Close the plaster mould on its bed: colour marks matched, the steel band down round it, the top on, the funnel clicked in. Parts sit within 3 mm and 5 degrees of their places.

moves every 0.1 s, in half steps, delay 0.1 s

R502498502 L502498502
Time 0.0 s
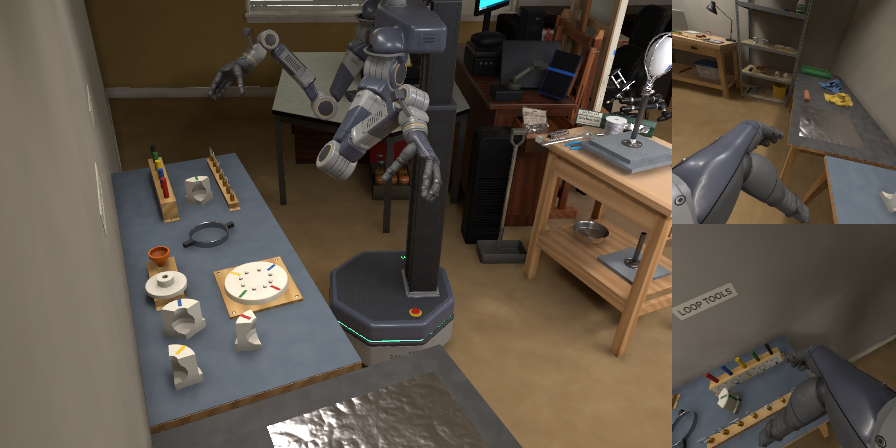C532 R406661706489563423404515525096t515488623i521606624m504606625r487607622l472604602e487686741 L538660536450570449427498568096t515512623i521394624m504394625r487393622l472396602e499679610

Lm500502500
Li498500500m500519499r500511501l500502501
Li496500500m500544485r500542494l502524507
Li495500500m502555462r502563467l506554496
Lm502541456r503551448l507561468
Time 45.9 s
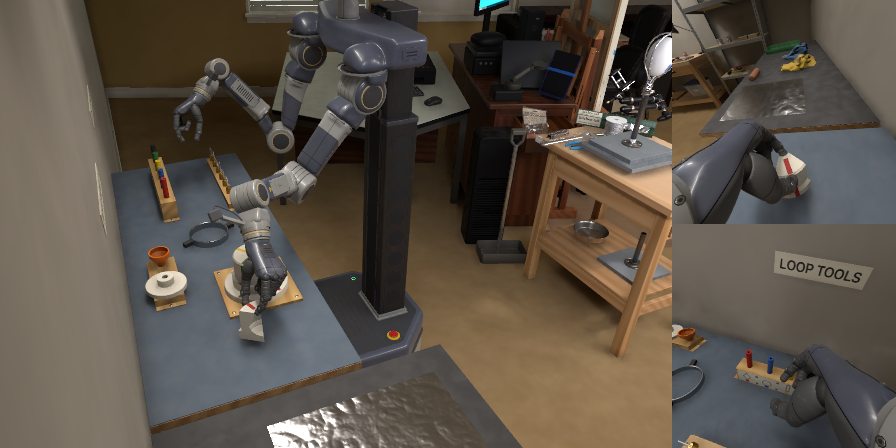C532 R384679653511588453406494467015t515526624i515568625m506543574r490540566l478539559e450697694 L454700480470590470436504577017t515475624i515432625m506455563r490458556l478458551e472685587

L517488515500536500500
L517490515500536500500
L517492515500536500500
L517492517500538500500
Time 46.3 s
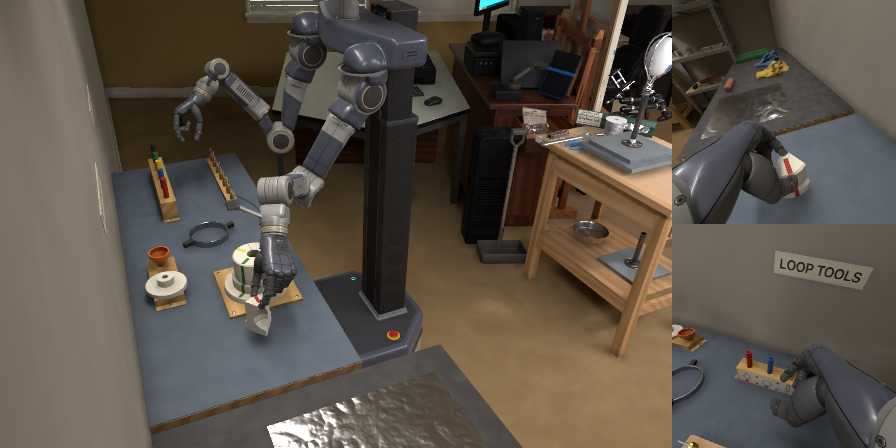C532 R384679653511588453406494467015t515526624i515568625m506543574r490540566l478539559e450697694 L457699483464590478456504590017t515475624i515432625m506455563r490458556l478458551e476688588

L517492517500538500500
L515490517500536500500
L515492517502536500500
L513492517500538500500
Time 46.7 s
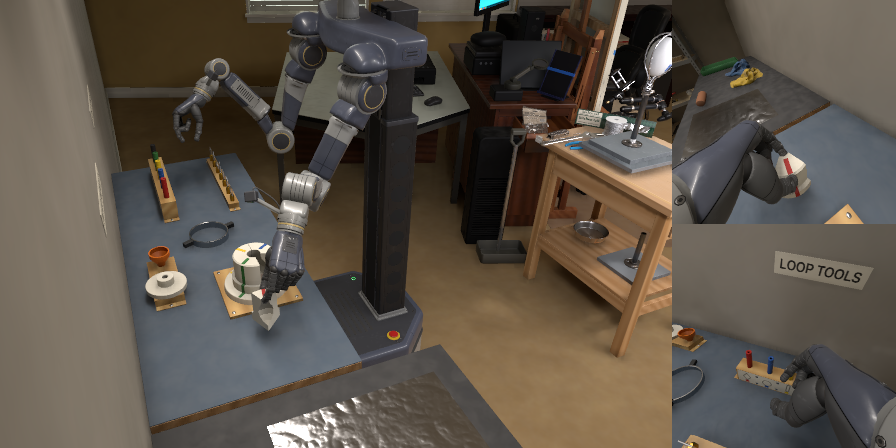C532 R384679653511588453406494467015t515526624i515568625m506543574r490540566l478539559e450697694 L460697486459591489483504598017t515475624i515432625m506455563r490458556l478458551e480690587

L513492517500538500500
L513492517500536500500
L513492517500536500500
L511492519500538500500
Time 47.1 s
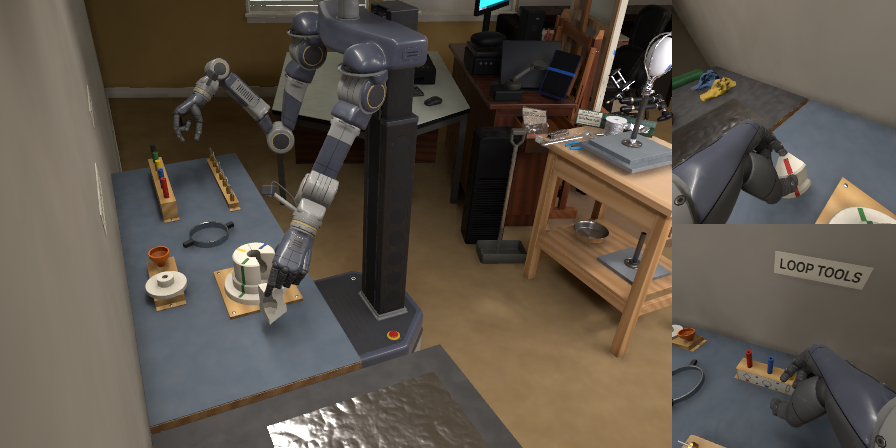C532 R384679653511588453406494467015t515526624i515568625m506543574r490540566l478539559e450697694 L462696490458591501511504599017t515475624i515432625m506455563r490458556l478458551e483690583

L511494519500538500500
L511494519500536500500e501488474
L511494521500536500500
L509494520502536500500
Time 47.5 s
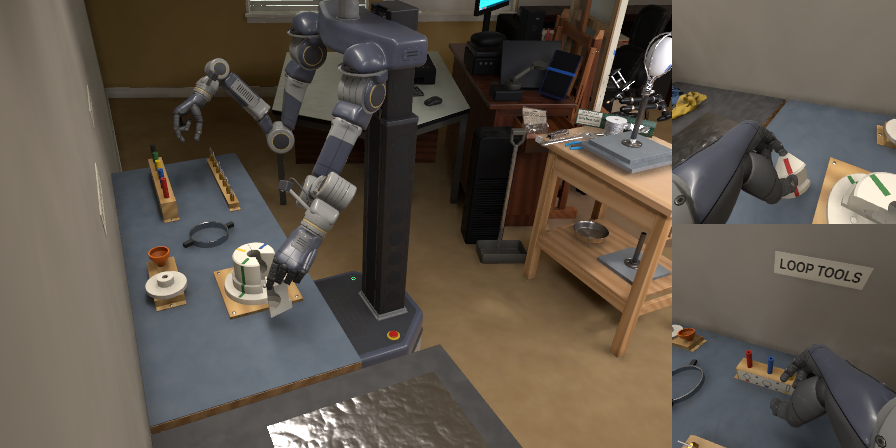C532 R384679653511588453406494467015t515526624i515568625m506543574r490540566l478539559e450697694 L465695495460591514542504591017t515475624i515432625m506455563r490458556l478458551e485688576

L507494518502534500500t500485496r500499500
L505494512500522502500
hold
hold
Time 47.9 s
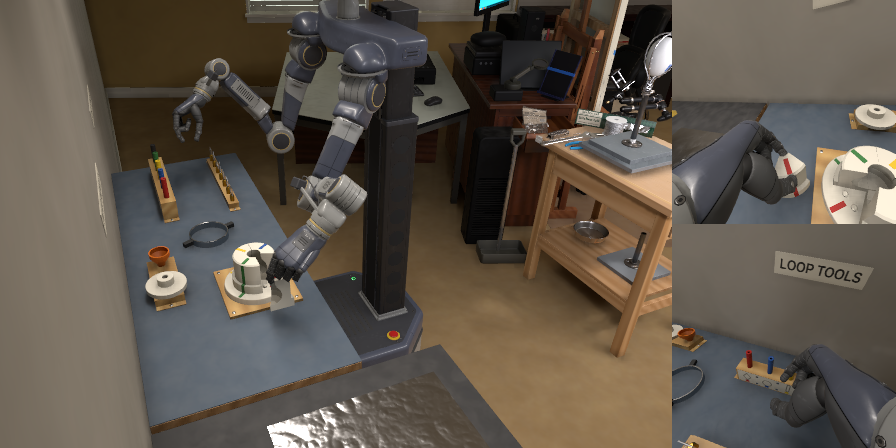C532 R384679653511588453406494467015t515526624i515568625m506543574r490540566l478539559e450697694 L466695498463590521556504583017t514475624i515432625m506455563r490457556l478458551e486687572

hold
hold
L502498510500516498500
L503498518500532498500
